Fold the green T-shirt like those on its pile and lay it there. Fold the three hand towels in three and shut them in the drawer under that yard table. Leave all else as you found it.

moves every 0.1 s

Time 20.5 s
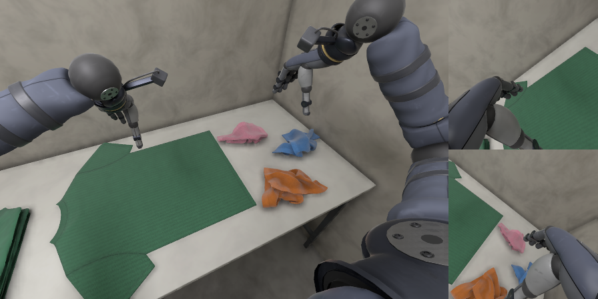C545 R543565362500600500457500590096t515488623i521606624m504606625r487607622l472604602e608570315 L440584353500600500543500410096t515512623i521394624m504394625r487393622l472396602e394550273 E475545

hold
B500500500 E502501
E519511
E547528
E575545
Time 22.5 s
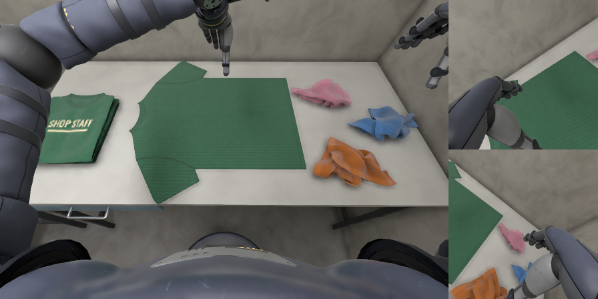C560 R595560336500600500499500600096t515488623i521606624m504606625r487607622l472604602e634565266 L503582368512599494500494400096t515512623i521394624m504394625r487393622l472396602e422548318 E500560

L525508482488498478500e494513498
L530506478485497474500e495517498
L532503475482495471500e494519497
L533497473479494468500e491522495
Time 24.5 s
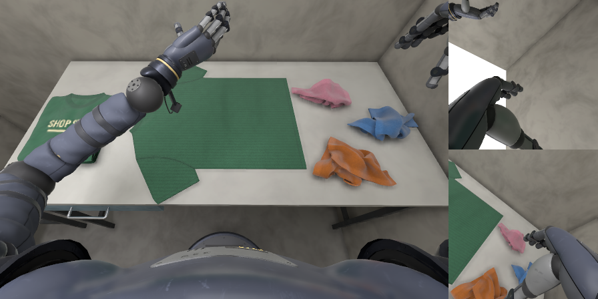C560 R595560336500600500499500600096t515488623i521606624m504606625r487607622l472604602e634565266 L484565373498488599404528502096t515512623i521394624m504394625r487393622l472396602e396598284 E500560

L455564495454484464500e488512472
L460565486456483467500e489510473
L464563478459482471500e490507475
L469560471462481474500e490504477
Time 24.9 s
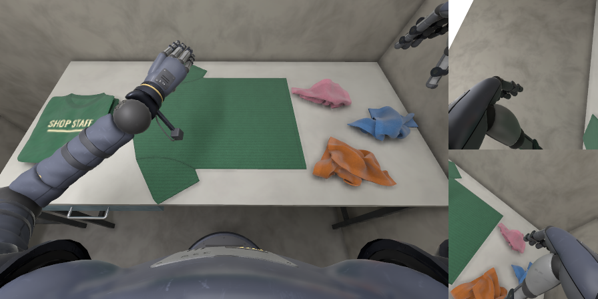C560 R595560336500600500499500600096t515488623i521606624m504606625r487607622l472604602e634565266 L465596367486557581434556450096t515512623i521394624m504394625r487393622l472396602e391602272 E500560

L473555465465480478500e491503478
L477549462468480481500e492502480
L481542461471481484500e493501483
L484535461474483488500e494500485
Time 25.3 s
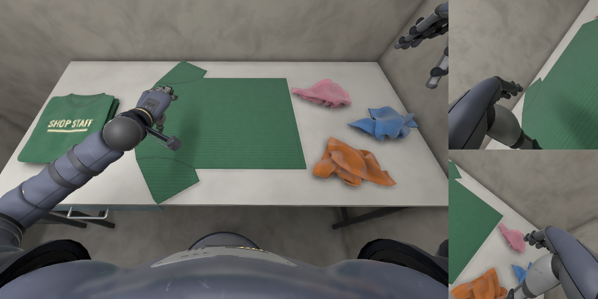C560 R595560336500600500499500600096t515488623i521606624m504606625r487607622l472604602e634565266 L455620349492591540470536412096t515512623i521394624m504394625r487393622l472396602e387603262 E500560

L486529463477485491500e495499487
L489523467481486493500e495499489
L491518471484488495500
L493513476487491497500
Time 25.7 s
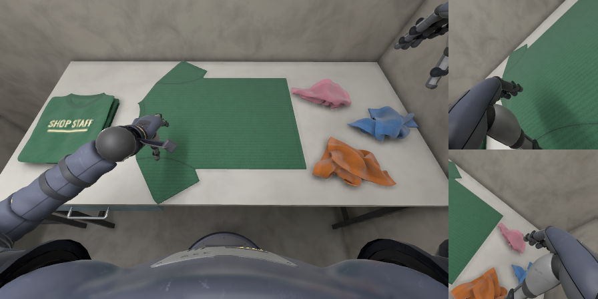C560 R595560336500600500499500600096t515488623i521606624m504606625r487607622l472604602e634565266 L450631333498599510493510401096t515512623i521394624m504394625r487393622l472396602e385602257 E500560

L495509483491494498500
L497505490494496499500
L498502495
hold
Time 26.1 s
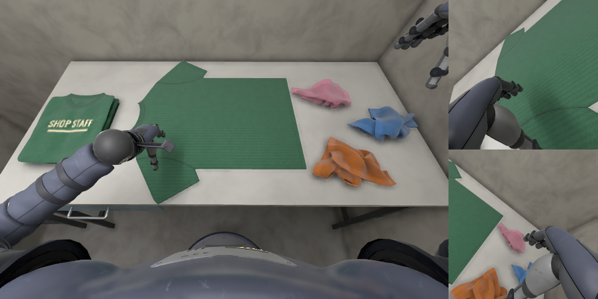C560 R595560336500600500499500600096t515488623i521606624m504606625r487607622l472604602e634565266 L448634327500600500500500400096t515512623i521394624m504394625r487393622l472396602e384603255 E500560

L500500500500500500500
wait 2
R497506499t500508501i500492501m500492500r500492500l500494503e503496493 L500500500t500492501i500508501m500508500r500508500l500506503
R494512499t500512501i500488501m500488500r500488500l500491505e506492486 L500501499t500489501i500512501m500512500r500512500l500509505
R492519498t500512501i500487501m500488500r500488500 L500500498t500488501i500513501m500512500r500512500
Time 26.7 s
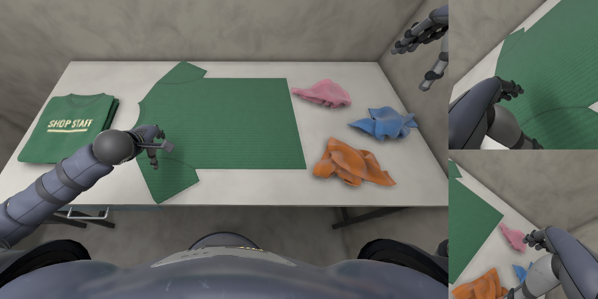C560 R593563335500600500499500600088t515495624i521598626m504599625r488599622l472599605e635563263 L448634327500600500500500400088t515505624i521402626m504401625r488400622l472401605e384603255 E500560

R490525498t500512500i500489500m500488500r500488500l501494503 L500501497t500488500i500511500m500512500r500512500l501506503
R488530498t500512500i500489500m500488500r500488500l501491503 L500502496t500488500i500511500m500512500r500512500l501509503
R486533498t500512500i500489500m500488500r500488500l501490502 L500502496t500488500i500511500m500512500r500512500l501510502
R486534497t500512500i500489500m500488500r500488500l500489501 L500503495t500493500i500506500r500507500l500508501
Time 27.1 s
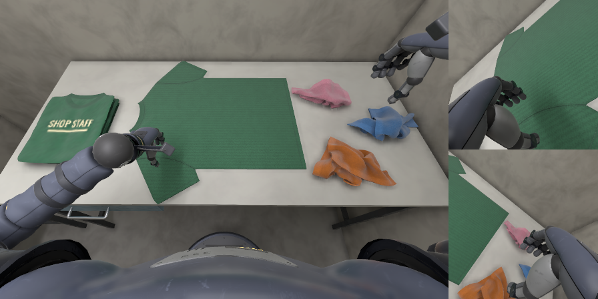C560 R588576335500600500499500600059t515510624i521583626m504584625r488584622l473588609e636565257 L448635325500600500500500400059t515491624i521417626m504416625r488416622l473412609e384602254 E500560

R487534497t500511500i500490500m500489500r500490500l500488500e499513492 L500504494t500492500i500503500m500501500r500505500l500507500
R488534498t500506499i500497499m500498499r500495500l500493500e497516495 L500504493t500499500i500503500m500503500r500503500l500503500
R489535498t500499500i500497500m500497500r500497500l500498500 L500504493t500497500i500504500m500504500r500504500l500504500
R489535498t500501500i500497500l500498500 L500505493t500494499i500504499m500503499
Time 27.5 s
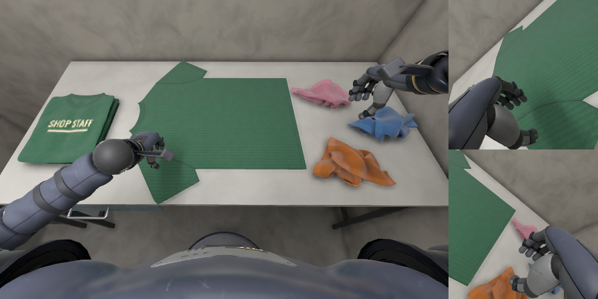C560 R583591333500600500499500600042t515519624i521576625m504577625r488575622l473578609e636571254 L448636322500600500500500400049t515486624i521421626m504421625r488421622l473418609e383602251 E500560

R489535498t501513498i500491499m500494499 L500506492t501481497i500510499m500505499
R489535498t500503500i500498500m500499500r500499500 L500506492t500498500i500502500m500501500
R490535499500501500500t501511498i500495499m500496499 L500507491t500505501i500498501
R491535499t499495501i500504501m500501501 L500508491
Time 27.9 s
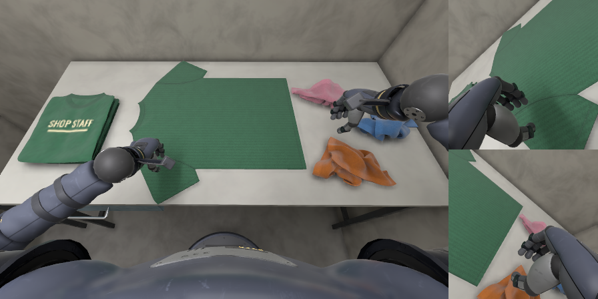C560 R578607333500600500499500600031t516525624i521570625m504572625r488574622l473576609e634578252 L448639319500600500500500400039t515479624i521426625m504423625r488423622l473420609e382602248 E500560

R492536499 L500508491
R492536498 L500508490
R492535499 L500508490
R493536499 L500509490
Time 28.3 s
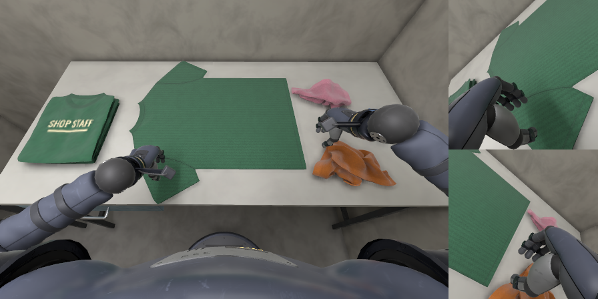C560 R574623332500600500500500600037t515521624i521573626m504573625r488574622l473576609e631586250 L448643314500600500500500400045t515483625i521423626m504423625r488423622l473420609e381601244 E500560

R494536499t500499500 L500510490
R494536499 L500510490
R494536500 L500511489
R495536500 L499514488
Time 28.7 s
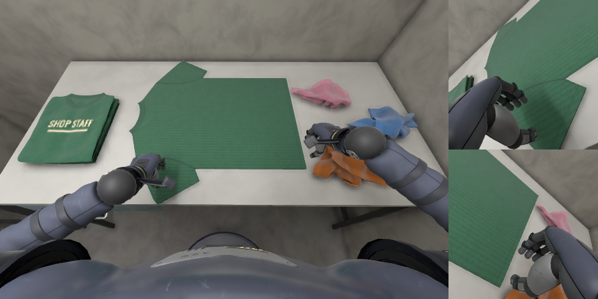C560 R572639332500600500500500600038t515520624i521573626m504573626r488574622l473576609e626594247 L448648310500600500500500400045t515483625i521423626m504423625r488423622l473420609e381601240 E500560

R496536500 L499517487e497497490
R497533500 L500518487
R497529500 L500518488
R498523500 L500515491500500499500
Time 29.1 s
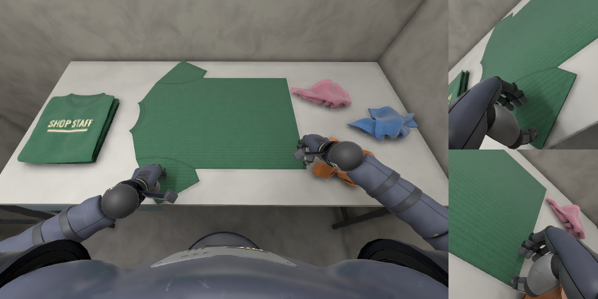C560 R570654332500600500500500600038t515520624i521573626m504573626r488574622l473576609e622601245 L448655304500600500500500400045t515483625i521423626m504423625r488423622l473420609e380600235 E500560

R499516500 L500511493
R499508500 L500506496
hold
hold
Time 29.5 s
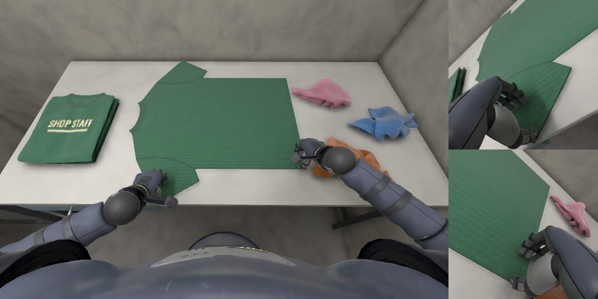C560 R570658332500600500500500600038t515520624i521573626m504573626r488574622l473576609e620602244 L448658302501600500500500400045t515483625i521423626m504423625r488423622l473420609e380600233 E500560

hold
R501502501 L499502501
R502506504 L497505504500500501500
R501505505 L497505505
L498501503
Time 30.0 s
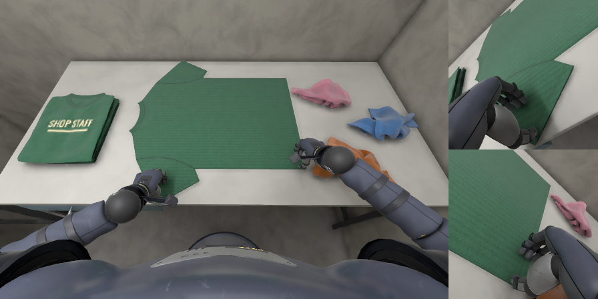C560 R570660333500600500500500600038t515520624i521573626m504573626r488574622l473576609e619603245 L447660304500600500500500400045t515483625i521423626m504423625r488423622l473420609e381601233 E500560

R500501500
R500502499 L500500499
R500502500 L500502499
R500502500
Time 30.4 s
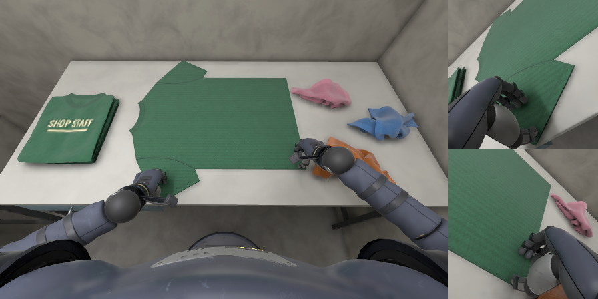C560 R570661333500600500500500600038t515520624i521573626m504573626r488574622l473576609e619603245 L447660304500600500500500400045t515483625i521423626m504423625r488423622l473420609e381600233 E500560

R500503500
R500503500 L500501500
R500503500
L501501500
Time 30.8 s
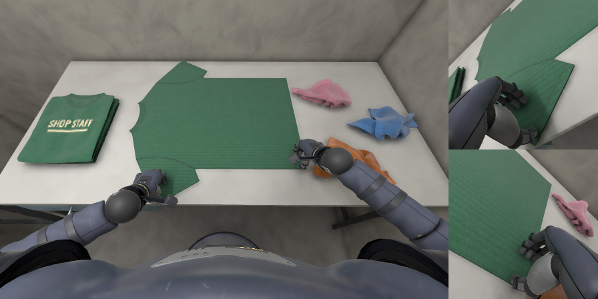C560 R570662334500600500500500600038t515520624i521573626m504573625r488574622l473576609e619604245 L447660304500600500500500400045t515483625i521423626m504423625r488423622l473420609e381601233 E500560

R500502500 L501502500
R500503500
hold
Ri500501500m500501500
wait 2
Rt500505500i500495500m500496500r500495500l500495500 L500500501t500494500i500507499m500505500r500505500l500505500
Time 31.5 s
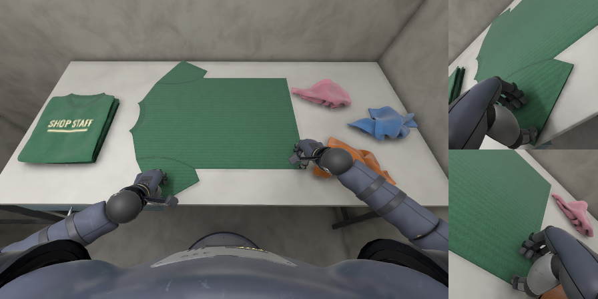C560 R570662334500600501500499600037t515520624i521573625m504573625r488574622l473576609e619604245 L447661304500600500500500400045t515483625i521423626m504423625r488423622l473420609e381601233 E500560

R501503500 L500500502
R501503501i500495500m500495500r500495500l500495500 L500500502i500506500m500505500r500505500l500505500
R500503501t500504500i500494500m500495500r500495500l500495500 L500500502t500495500i500504500m500505500r500505500l500505500
R500503501t500504500r500495500l500495500 L500500503t500496500i500504500m500505500r500505500l500505500
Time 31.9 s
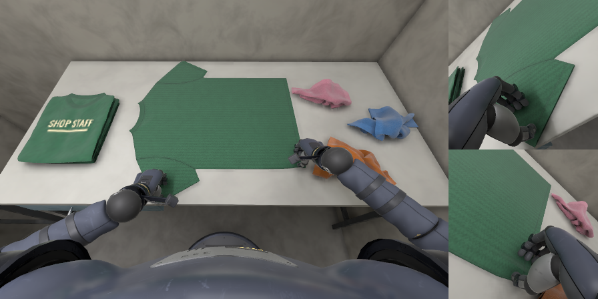C560 R570662334500600501500499600028t515525624i521568626m504568625r488568622l473570609e619604245 L447661304500600500500500400032t515477625i521431625m504429625r488429622l473426609e381601234 E500560

Rt500504500i500494500m500495500r500495500l500495500 Lt500496500i500505500m500505500r500505500l500505500
R501504500t500504500i500494500m500495500r500495500l500495500 L500500502t500495500i500505500m500505500r500505500l500505500
R501504501t500504500i500494500m500495500r500495500l500495500 L500500502t499495500i500505500m500505500r500505500l500505500
Rt500504500i500494500m500495500r500495500l500495500 L500500502t499495500i500505500m500505500r500505500l500505500
